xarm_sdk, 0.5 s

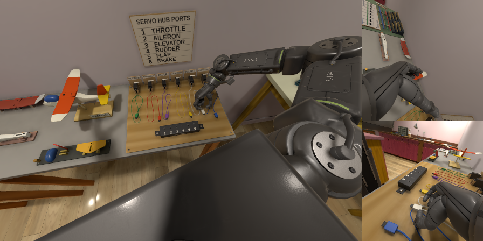R 364 -266 18, -49 11 -87, 21 98 0, 13, tips 14 22 91, 14 58 91, 5 36 62, -8 34 56, -18 33 51. L 460 210 361, 68 -69 -25, -56 -71 43, 81, tips 13 10 103, 18 -89 104, 3 -89 105, -11 -90 102, -24 -88 86. Base. Head -26 60. Camera 112 -29 490, 44 -21 -87, -43 -90 0
right.set_servo_cartesian([364.1, -266.1, 18.1, 179.8, -30.0, 168.1])
right.set_gripper_position(135)
right.move_thumb(13.9, 21.7, 90.6)
right.move_index(14.2, 57.6, 91.5)
right.move_middle(5.2, 36.5, 62.3)
right.move_ring(-8.4, 33.6, 55.7)
right.move_little(-18.1, 32.7, 50.6)
left.set_servo_cartesian([460.4, 210.5, 361.3, 120.2, -59.9, 17.7])
left.set_gripper_position(850)
left.move_thumb(12.6, 10.3, 103.3)
left.move_index(17.8, -89.0, 104.3)
left.move_middle(3.3, -89.5, 105.3)
left.move_ring(-10.6, -90.1, 102.1)
left.move_little(-23.7, -87.9, 85.7)
base.move(0.0, 0.0, 0.0)
head.move(-25.6, 60.3)

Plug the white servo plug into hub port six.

right.set_servo_cartesian([359.7, -263.2, 8.5, 179.8, -30.0, 168.1])
right.set_gripper_position(138)
right.move_thumb(13.9, 21.6, 90.9)
right.move_index(13.7, 57.8, 91.7)
right.move_middle(4.9, 36.6, 61.6)
right.move_ring(-8.5, 33.6, 55.7)
right.move_little(-17.3, 32.7, 50.3)
left.set_servo_cartesian([460.3, 210.5, 361.4, 120.1, -59.9, 17.8])
base.move(-0.2, -0.1, 0.0)
head.move(-25.5, 60.2)
